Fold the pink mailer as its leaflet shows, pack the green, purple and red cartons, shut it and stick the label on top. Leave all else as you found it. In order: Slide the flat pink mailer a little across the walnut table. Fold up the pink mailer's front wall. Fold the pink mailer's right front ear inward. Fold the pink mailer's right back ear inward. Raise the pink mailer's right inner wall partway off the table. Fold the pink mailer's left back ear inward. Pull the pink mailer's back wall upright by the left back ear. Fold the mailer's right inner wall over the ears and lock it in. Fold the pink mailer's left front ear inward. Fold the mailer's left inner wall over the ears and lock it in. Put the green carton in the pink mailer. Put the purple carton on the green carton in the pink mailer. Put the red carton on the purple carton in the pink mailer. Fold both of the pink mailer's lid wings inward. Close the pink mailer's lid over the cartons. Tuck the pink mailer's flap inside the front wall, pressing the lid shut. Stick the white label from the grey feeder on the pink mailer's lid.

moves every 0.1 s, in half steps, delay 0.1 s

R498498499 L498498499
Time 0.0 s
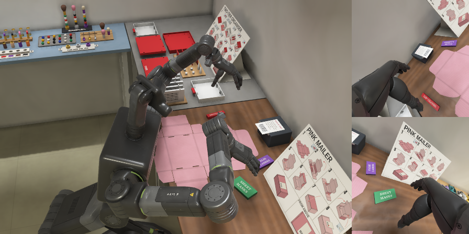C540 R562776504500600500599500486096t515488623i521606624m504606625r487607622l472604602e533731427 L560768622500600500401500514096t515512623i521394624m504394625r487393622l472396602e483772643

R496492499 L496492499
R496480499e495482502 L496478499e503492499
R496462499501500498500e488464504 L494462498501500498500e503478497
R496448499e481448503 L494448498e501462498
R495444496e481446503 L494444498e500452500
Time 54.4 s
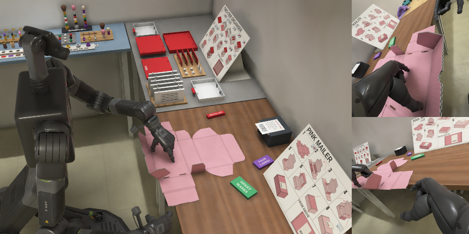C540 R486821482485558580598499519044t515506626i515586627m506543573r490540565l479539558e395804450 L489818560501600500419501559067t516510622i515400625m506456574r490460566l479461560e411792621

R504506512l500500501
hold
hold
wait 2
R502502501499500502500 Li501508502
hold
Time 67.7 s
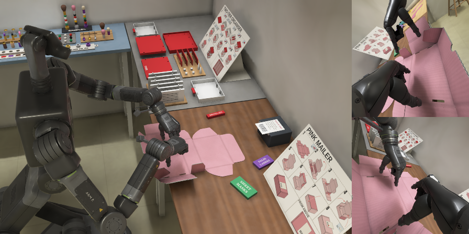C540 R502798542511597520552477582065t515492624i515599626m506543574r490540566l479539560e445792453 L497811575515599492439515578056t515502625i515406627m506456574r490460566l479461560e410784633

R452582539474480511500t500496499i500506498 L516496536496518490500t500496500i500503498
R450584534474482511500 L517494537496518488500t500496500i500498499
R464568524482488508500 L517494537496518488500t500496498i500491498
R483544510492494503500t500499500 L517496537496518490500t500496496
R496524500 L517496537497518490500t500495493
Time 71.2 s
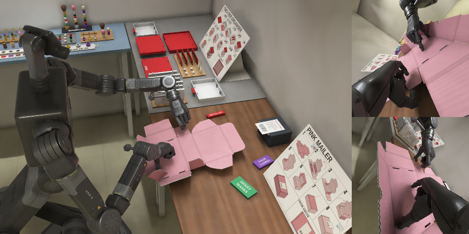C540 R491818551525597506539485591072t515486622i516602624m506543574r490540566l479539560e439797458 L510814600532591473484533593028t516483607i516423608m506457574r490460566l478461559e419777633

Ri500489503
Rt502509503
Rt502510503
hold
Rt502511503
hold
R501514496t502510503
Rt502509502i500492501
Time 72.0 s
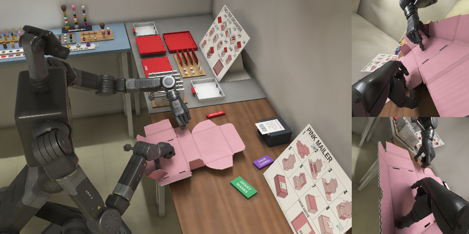C540 R491818550525597506539485591070t515486622i515599626m506543574r490540566l479539560e439797458 L510814600532591473484533593028t516483607i516423608m506457574r490460566l478461559e419777633

hold
Rt502508502i501493501
Rt502507502
Rt502506501i501493502
hold
hold
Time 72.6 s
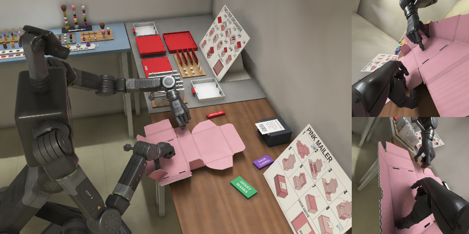C540 R491818550525597506539485591070t515486622i515599625m506543574r490540566l479539560e439797458 L510814600532591473484533593028t516483607i516423608m506457574r490460566l478461559e419777633

hold
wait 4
Rt502506501i501493501
hold
Ri501494501
Rt502506502
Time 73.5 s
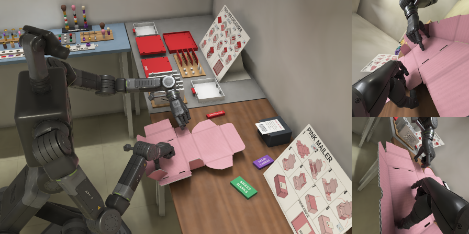C540 R491818550525597506539485591069t515487622i515599625m506543574r490540566l479539560e439797458 L510814600532591473484533593028t516483607i516423608m506457574r490460566l478461559e419777633

Ri501493502
L503502497
Rt502506501 L506512490499500502500
Rt502505501i501494501 L513522479498500506500
R502516494501500503500 L514518471500500506500
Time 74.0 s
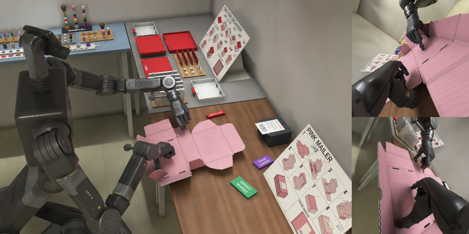C540 R491818551525597506539485591069t515487622i515598626m506543574r490540566l479539560e439797458 L511815599531591472484534593028t516483607i516423608m506457574r490460566l478461559e420777633

R503516497500500506500i501494501 L513504467500500506500
R505518498497502514500t502505501 L507492477497500512500
R505518498495502522500 L503486488494500519500
R505518498493500527500 L506486491495500524500
R507518499492500529500 L510488487495500524500
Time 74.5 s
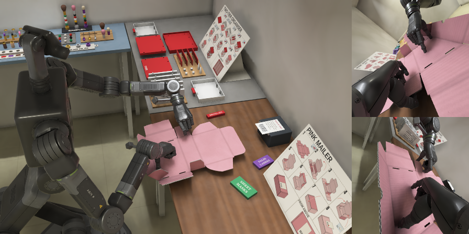C540 R491818551516599504540490591069t515488622i516599626m506543574r490540566l479539560e442796460 L512816593522593470481534592029t516483607i516423608m506457574r490460566l478461559e425776629

R505518498495500522500 L514482476497500518500
R501518496497502514500 L514474465497500512500
Ri500493501 L516472450t499500500
Rt501503500 L515482441
R497518497497500503500 L517496438
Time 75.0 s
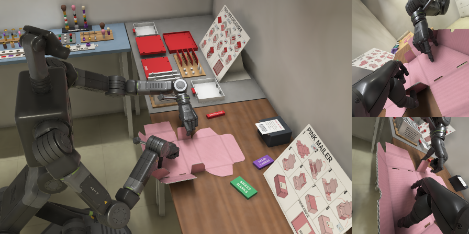C540 R492818551501600501541498591067t516489623i516598626m506543574r490540566l479539560e447794463 L515811585509594467476534591029t516484607i516423608m506457574r490460566l478461559e433772624

Rt501503500 L516512440
L515528448
Rt500503501 L511538457
L506528474
L501510492
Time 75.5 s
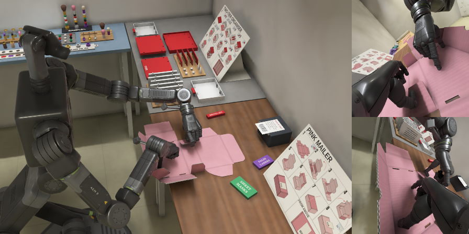C540 R492818551501600502541498591067t516489622i515598625m506543574r490540566l479539560e447794463 L519815571509594467476534591029t515484607i516423608m506457574r490460566l478461559e437773615

L500494506
L497486514i500501500
L495476524504500501500t501499500
L492472531507500503500t501498500i500503500
L493476534512500503500i501502499e496484531
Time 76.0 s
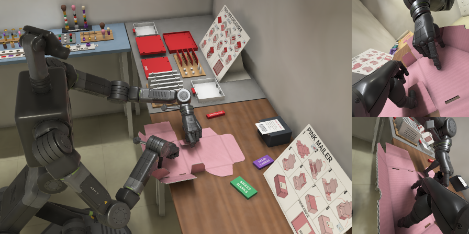C540 R492818551501600501541498591066t516490623i515598625m506543574r490540566l479539560e447794463 L519814572509594468476533591028t515483607i516424608m506457574r490460566l478461559e436773616

Rt499502500 L494488532517500505500t501494499i501506498m500500498r500499498l501500499e500482528
L497496529521500506500t500493499i501507498m500500497r500500497l501500497
L500498526526500506500t500493499m500500497r500500497
L503498525529500508500t500494499i500505499m500500497r500500497
Rt500503500 L504500523529500508500t501495499i501504499m500500497r500500497l500499498
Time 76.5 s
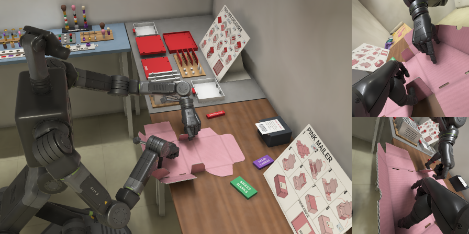C540 R492818551501600502541498591067t516489622i515598625m506543574r490540566l479539560e447794463 L517811581505599484475517595017t516476606i517432606m506457572r490460563l479461557e437769622

L503502520525500508500t501494499i501505499m500500497l500499498
L501502518519500506500t501494498i501506499m500500497r500499497l500499498
Ri501493502 L499500513t500501502i499501503m500500505r500500505l500501505
L498498510t500500502i499502503m500500506
Rt501503501 L499500508t500499502i500501502
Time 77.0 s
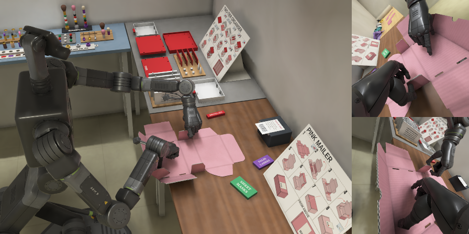C540 R492818551501600502541498591067t516489622i515598625m506543574r490540566l479539560e447794463 L517812587499600503475497597006t517468604i518438605m506457568r490460561l479460555e440764622

L500500506500500500500t500496500i500505500
Ri501494501 L500500506t500495500
L498498506t500496500i500505500
Li500505500
Ri501495501 Lt500498500i500505500
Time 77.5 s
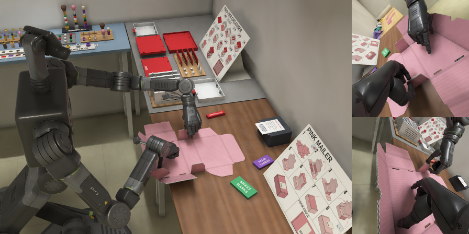C540 R492818551501600502541498591066t516489622i515598626m506543574r490540566l479539560e447794463 L517812589499600503475497597001t517465607i518442608m506457574r490460566l478461560e439764623

Lt500498500i500505500
Rt501502500 Lt500498500i500504500
Ri501494501 Lt500497500
Lt501498498i501503498l500500499
Lt501492494i502508494m500500498r500500498l501500498
Lt502487491i503513490m500500497r500500497l501500497
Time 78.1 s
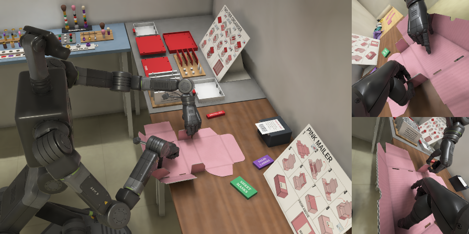C540 R492818551501600502541498591067t516489622i516598625m506543574r490540566l479539560e447794463 L517811589499600503475497597000t517462607i519447609m506457574r490460566l478461560e439764623

Rt502503501i501493502 Li503513490m500500497
Lt502486492i502514490m500500497r500500497l501500497
Lm500500497r500500497
Lm500500497l501499497
Ri501494501 Lm500500497r500500497
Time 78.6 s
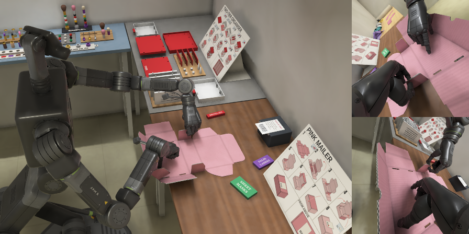C540 R492818551501600502541498591066t516490622i516598626m506543574r490540566l479539560e447794463 L517812589499600503475497597000t517462606i519448608m506457569r490460562l479461556e439764623

Ri500495501 Lm500500497l500500498
Lm500500497r500499497l500500498
Rt502502500i500496501
Li503515490m500499498l500499499
L499498502
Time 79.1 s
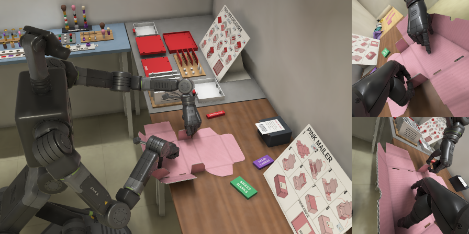C540 R492818551501600501541498591066t516490622i515598626m506543574r490540566l479539560e447794463 L517812589499600503475497597000t517462606i519448608m506457565r491459558l479461552e439764623

Ri500497500 Lm500499498r499499499l500499499
L499498502
Ri500497500
Lr500499499l500499499
hold
Ri500496501
Ri500495501
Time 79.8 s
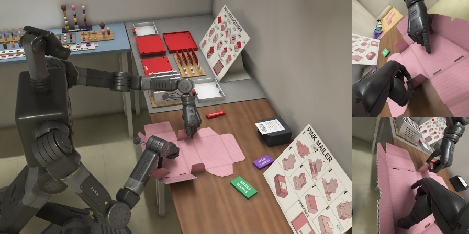C540 R492818551501600501540498591067t516490622i515599625m506543574r490540566l479539560e447794463 L517811589499600503475497597000t517462606i519448608m506455563r490458556l478458551e439764623

Ri500494502
hold
Ri500493502
hold
Ri501494501
Ri501495501
Ri501496501
Ri500497501
hold
Ri500497500
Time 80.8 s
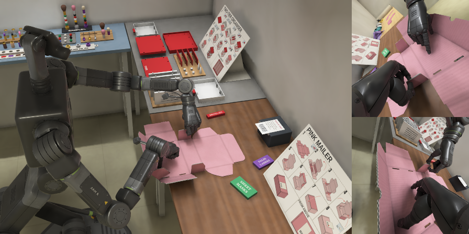C540 R492818551501600501541498591066t517490622i516598626m506543574r490540566l479539560e447794463 L517811589499600503475497597000t517462606i519448608m506455563r490458556l478458551e439764623

Ri500498500
Ri500500499
hold
Ri500499500
hold
Ri500497501
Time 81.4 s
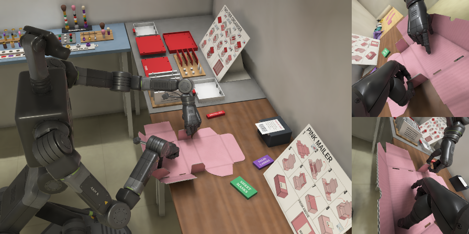C540 R492818551501600501540499591066t516490622i515599625m506543574r490540566l479539560e447794463 L517811589499600503475497597000t517462606i519448608m506455563r490458556l478458551e439764623

Ri500496501
hold
Ri500495501
hold
Ri500494502
hold
Ri500493502
hold
Ri500495501
hold
Ri500497500
hold
Ri500498500
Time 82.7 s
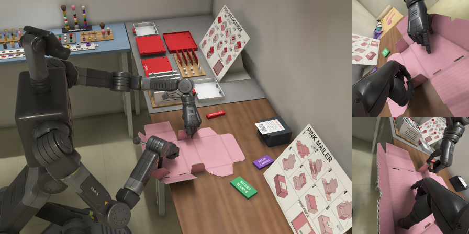C540 R492818551501600501540498591066t516490622i515598626m506543574r490540566l479539560e447794463 L517811589499600503475497597000t517462606i519448608m506455563r490458556l478458551e439764623

hold
L490490498503500493500
Ri500497501 L475480492507498481500
Ri500496501 L463478490512496477500
L458482487512494475500
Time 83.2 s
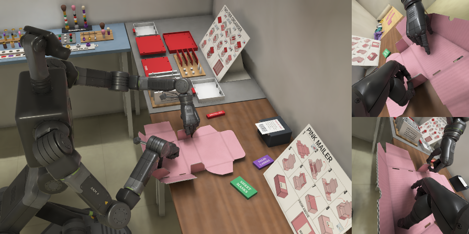C540 R492818551501600501540498591067t517490622i516599625m506543574r490540566l479539560e447794463 L515810588506600506474496596000t517462606i519448608m506455563r490458556l478458551e435766627

L455488484514492476500
L454494479514490476500t503485491i503516488r500499500
R500518494 L456504476516486476500
L458514475514480476500
L464522472512476477500
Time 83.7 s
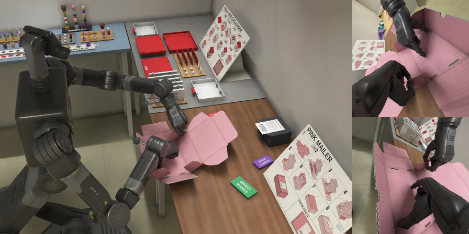C540 R491818551501600502540498592066t517489622i517598626m506543574r490540566l479539560e447794463 L506807585527594520464490593000t517462606i519449608m506455563r490457556l478458551e421772637

Ri498496501 L467530474508474480500
Ri497496501 L473536476504472480500
L479538478499470480500
Ri497496500 L487532484499478487500
Ri498497500
